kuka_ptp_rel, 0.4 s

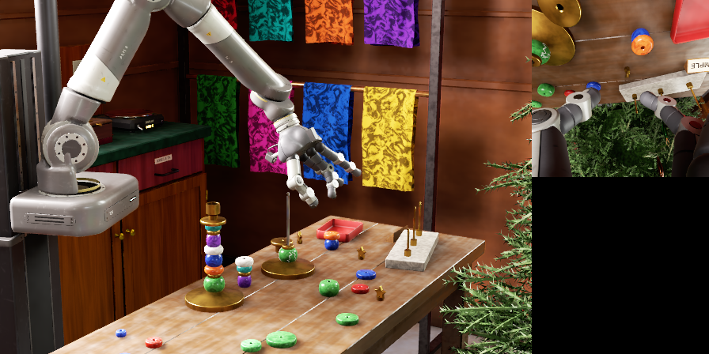R joints -29 23 8 113 -62 43 2, 587 249 151, 48 -16 -86, 43 90 8, 52, tips 0 -39 176, 30 123 158, 0 37 178, -30 125 157. Torso joints 734. Camera 934 -1740 669, -23 95 -23, 97 24 0

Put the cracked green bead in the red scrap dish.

PTP_REL {A1 2.57, A2 -9.90, A3 -1.05, A4 3.62, A5 4.70, A6 9.11, A7 -3.59}
GRIP(52.7)
